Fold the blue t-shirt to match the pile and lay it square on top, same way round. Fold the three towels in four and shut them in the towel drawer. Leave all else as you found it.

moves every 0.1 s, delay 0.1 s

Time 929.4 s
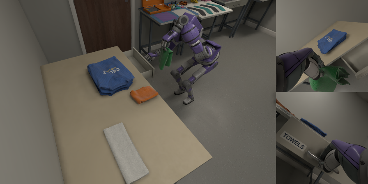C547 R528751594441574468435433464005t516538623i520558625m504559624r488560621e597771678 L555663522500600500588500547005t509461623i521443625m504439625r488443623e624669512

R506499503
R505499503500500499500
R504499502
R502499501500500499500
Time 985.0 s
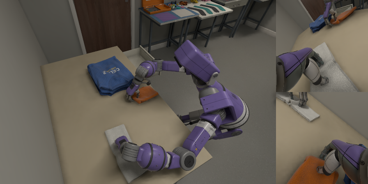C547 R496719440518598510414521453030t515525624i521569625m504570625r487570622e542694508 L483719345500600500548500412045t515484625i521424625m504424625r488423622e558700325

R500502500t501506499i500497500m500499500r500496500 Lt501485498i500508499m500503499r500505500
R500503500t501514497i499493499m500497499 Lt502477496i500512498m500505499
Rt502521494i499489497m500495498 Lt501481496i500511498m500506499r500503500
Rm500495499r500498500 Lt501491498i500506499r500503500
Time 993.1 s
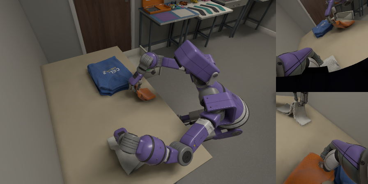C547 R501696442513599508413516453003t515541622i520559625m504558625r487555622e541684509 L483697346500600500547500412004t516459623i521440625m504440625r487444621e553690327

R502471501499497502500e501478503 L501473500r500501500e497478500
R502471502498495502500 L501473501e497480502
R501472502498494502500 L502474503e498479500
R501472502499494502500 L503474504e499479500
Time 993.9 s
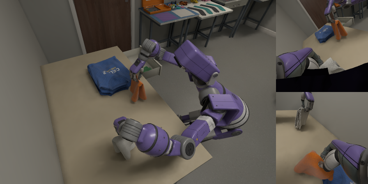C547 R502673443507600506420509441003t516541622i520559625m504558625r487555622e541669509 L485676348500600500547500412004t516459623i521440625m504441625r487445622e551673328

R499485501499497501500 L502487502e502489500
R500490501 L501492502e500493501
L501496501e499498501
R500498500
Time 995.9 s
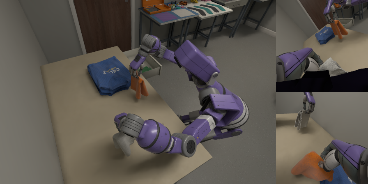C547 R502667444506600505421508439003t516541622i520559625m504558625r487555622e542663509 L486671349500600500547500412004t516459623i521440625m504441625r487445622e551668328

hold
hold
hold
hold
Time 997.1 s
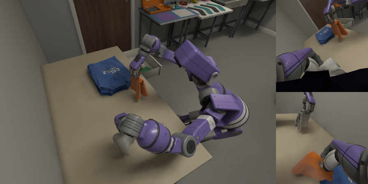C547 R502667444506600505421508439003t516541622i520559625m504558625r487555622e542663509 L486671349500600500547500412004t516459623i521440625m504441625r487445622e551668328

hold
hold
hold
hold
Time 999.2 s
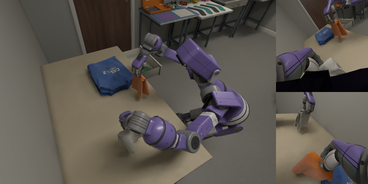C547 R505667447506600505423508437003t516541622i520559625m504558625r487555622e545663514 L491671352500600500549500413004t516459623i521440625m504441625r487445622e558668333

B480466516
B479463517
B478462518
B478461519
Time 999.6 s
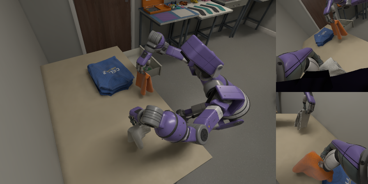C547 R512667454506600505426508434003t516541622i520559625m504558625r487555622e549663523 L503671358500600500552500415004t516459623i521440625m504441625r487445622e571668343

Rt501515494 B477461519
Lt502483493 B477460520
B478461519
Li499512496 B479462518
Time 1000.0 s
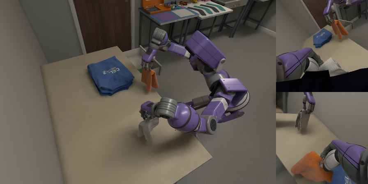C547 R521667463505600506429508430002t516541622i520560625m504558625r487555622e554663534 L516671367500600500557500418004t516459623i521440625m504441625r487445622e585668356

B479464517
B481467516
B482470515
B485474513
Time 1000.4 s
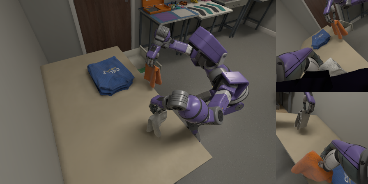C547 R529667473505600506433507426002t516541622i520560625m504558625r487555622e557663545 L530671377500600500562500421004t515459623i520440625m504441625r487445622e598668368

B487478510
B490483508
B492487506
B495492504
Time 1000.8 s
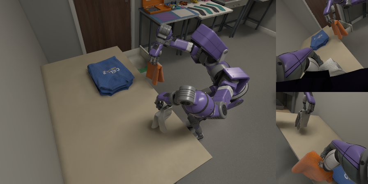C547 R533667479505600506435507424002t516541622i520560625m504558625r487555622e559663552 L537671383500600500564500423004t515459623i520440625m504441625r487445622e605668376

hold
B500499500
B500498501
B499495502
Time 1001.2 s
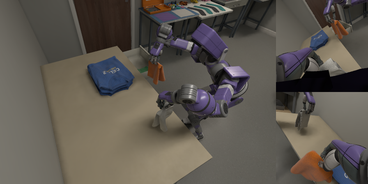C547 R534667480505600506436507423002t516541622i520560625m504558625r487555622e560663553 L539671384500600500565500424004t515459623i520440625m504441625r487445622e607668378

L500499501 B499492502
B499490502
B498488503
B498486504
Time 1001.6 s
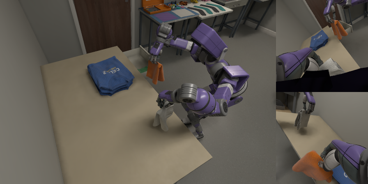C547 R534667482505600506437508423002t517541622i520560625m504558625r487555622e559663555 L540671386500600500565500424004t515459623i520440625m504441625r487445622e607668380

B498484504
B498482504
B497480505
B497478505
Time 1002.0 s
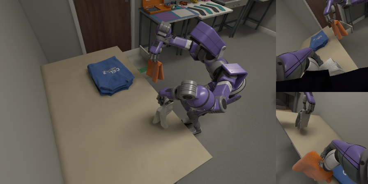C547 R534667486505600506437508422002t517541622i520560625m504558625r487555622e558663561 L540671390500600500566500425004t515459623i520440625m504441625r487445622e608668386

B497477506
B497475506
B496473507
B496471507
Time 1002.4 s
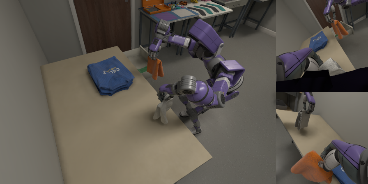C547 R533667494504600506439508421002t517541622i520560625m504558625r487555622e557663568 L542671399500600500567500426004t515459623i520440625m504441625r487445622e609668394

B496470508
B496468508
B496467508
B495465508
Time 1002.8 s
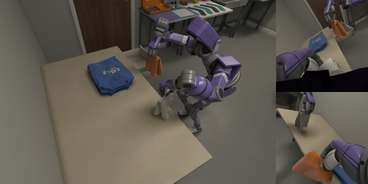C547 R533667504504600506440508420002t517541622i520560625m504558625r487555622e555663578 L543671408500600500569500427004t515459623i520440625m504441625r487445622e611668406

B495464509
B495463510
B495462510
B495461510
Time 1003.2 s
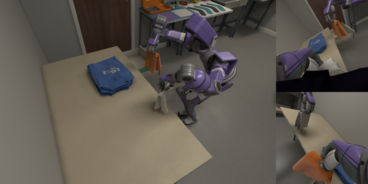C547 R532667515504600506442508419002t517541622i520560625m504558625r487555622e552663590 L544671420500600500570500429004t515459623i520440625m504441625r487445622e612668419

B495460510
B495459510
B495458510
B495458510
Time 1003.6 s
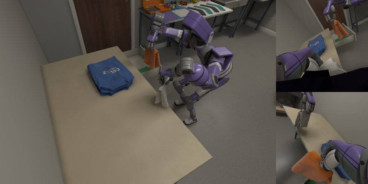C547 R531667526504600506445508417002t517541622i520560625m504558624r487555622e548663603 L546671431500600500572500431004t515459623i520440625m504441625r487445622e614668434

B494457511
B494457511
B494458511
B495458511
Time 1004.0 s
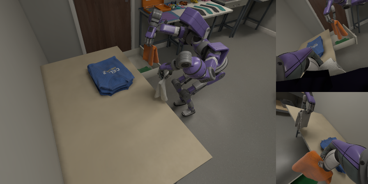C547 R528667541504600507447508415002t517541622i520560625m504558624r487555622e544663617 L546671447500600500575500433004t514459623i520440625m504441625r487445622e614668450

B495457511
B495456511
B494457510
B494458511
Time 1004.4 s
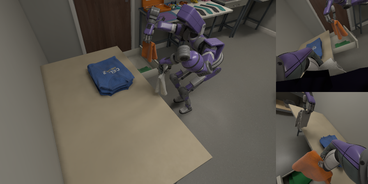C547 R526667555504600507450508414002t517541622i520560625m504558624r487555622e539663631 L547671461500600500577500436004t514459623i520440625m504440625r487445622e615668466

B494458511
B495458511
B495458510
B495459510
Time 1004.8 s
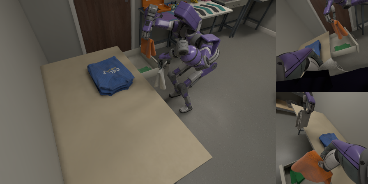C547 R523667567503600507453508412002t517541622i520560625m504558624r487555622e534663644 L547671474500600500579500438004t514459623i520440625m504440625r487445622e615668482

B495460510
B495461510
Rr500499500 B495462509
B495463509
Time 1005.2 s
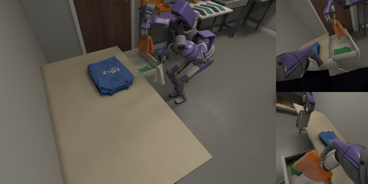C547 R520667580503600507455508411002t517541622i520560625m504558624r487555622e528663657 L547671488500600500580500440004t514459623i520440625m504440625r487445622e614668497

B495464509
B495465509
B495466509
B496468508
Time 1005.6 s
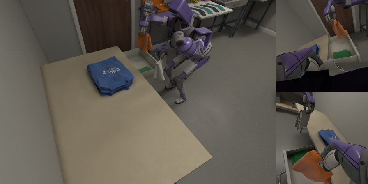C547 R517667591503600507458508410002t517541622i520560625m504557624r487554622e523663668 L546671499500600500582500442004t514459623i520440625m504440625r487445622e613668511

B496469508
B496471507
B496473507
B497474506
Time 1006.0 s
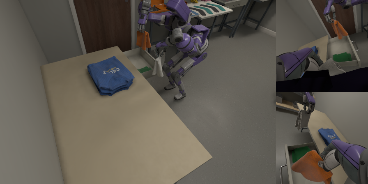C547 R514667601503600507460508409002t517541622i520560625m504557624r487554622e519663678 L545671510500600500583500444004t514459623i520440625m505440625r487445622e612668522

B497476506
B497478505
B497479506
B498481505
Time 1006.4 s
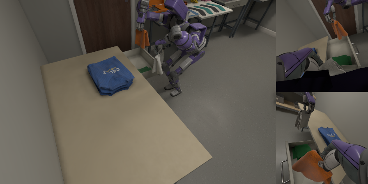C547 R511667608503600507461508408002t517541622i520560625m504557624r487554622e515663685 L544671518500600500584500446004t514459623i520440625m505440625r487445622e611668531

B498483504
B498486503
B498488503
B498490503
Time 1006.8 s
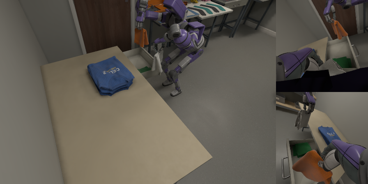C547 R510667613503600507462508408002t517541622i520560625m504557624r487554622e512663690 L543671523500600500585500447004t514459623i520440625m505440625r487445622e610668538

B499491502
B499494502
B500496501
hold
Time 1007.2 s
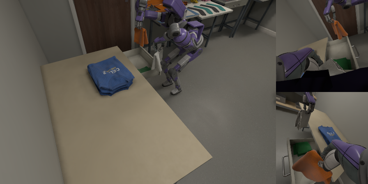C547 R509667616503600507463508407002t517541622i520560625m504557624r487554622e511663693 L543671526500600500585500447004t514459623i520440625m505440625r487445622e610668541

hold
hold
hold
hold
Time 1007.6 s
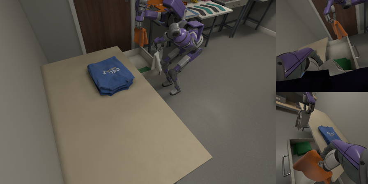C547 R509667616503600507463508407002t517541622i520560625m504557624r487554622e511663693 L543671526500600500585500447004t514459623i520440625m505440625r487445622e610668541

hold
hold
hold
hold
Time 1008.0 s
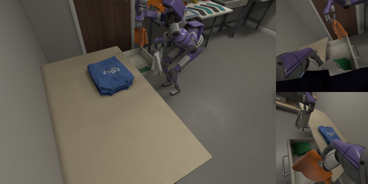C547 R509667616503600507463508407002t517541622i520560625m504557624r487554622e511663693 L543671526500600500585500447004t514459623i520440625m505440625r487445622e610668541

hold
hold
hold
hold
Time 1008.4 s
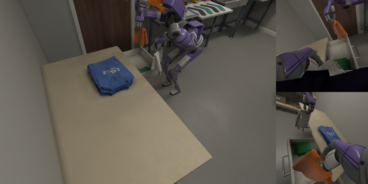C547 R509667616503600507463508407002t517541622i520560625m504557624r487554622e511663693 L543671526500600500585500447004t514459623i520440625m505440625r487445622e610668541

hold
hold
hold
hold
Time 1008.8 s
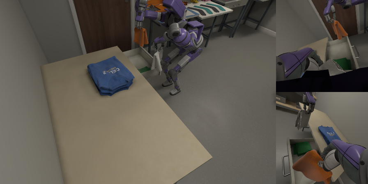C547 R509667616503600507463508407002t517541622i520560625m504557624r487554622e511663693 L543671526500600500585500447004t514459623i520440625m505440625r487445622e610668541

hold
R499500499500498500500
R497500498500496500500
R495501497500494500500
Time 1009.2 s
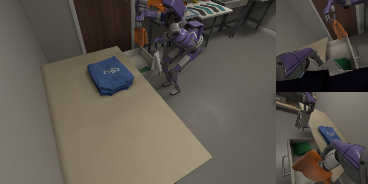C547 R509667616502600507464508407002t517541622i520560625m504557624r487554622e511663693 L543671526500600500585500447004t514459623i520440625m505440625r487445622e610668541

R493501497500492500500
R492502496500489500500
R490503495500487500500
R490505495500486500500
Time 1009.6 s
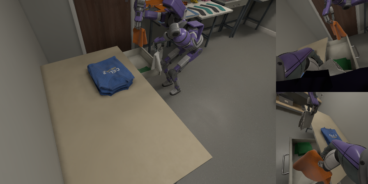C547 R506667615502600507475508404002t518541622i520560625m504557624r487554622e511664692 L543671526500600500585500447004t514459623i520440625m505440625r487445622e610668541

R490506496499486500500
R490507496499487500500
R490507496500487500500
R491508496500486500500
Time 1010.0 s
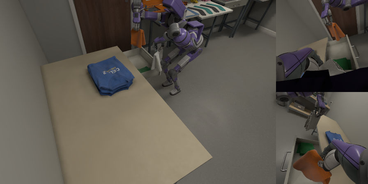C547 R502670613500600507494507400002t518542622i520560625m504557624r487554622e510667690 L543671526500600500585500447004t514459623i520440625m505440625r487445622e609668541

R491509497500486500500
R492510497500486500500
R492511497500486500500
R492512498500487500500
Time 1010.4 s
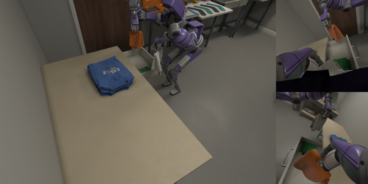C547 R498673611499600507514507401002t519542622i520560625m504557624r487554622e511668686 L543671526500600500585500447004t514459623i520440625m505440625r487445622e610668541

R492514498500487500500
R492518498501488501500
R491523498501489501500
R492526499502490501500
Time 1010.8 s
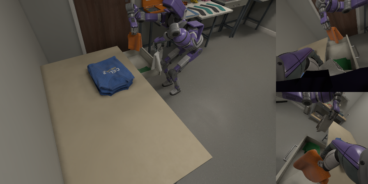C547 R495679610498600507532507405001t519542622i520560625m504557624r487554622e511670683 L543671526500600500585500447004t514459623i520440625m505440625r487445622e610668541

R493526500502491501500
R495525502502492501500
R496526504502493501500
R495526508e497511509
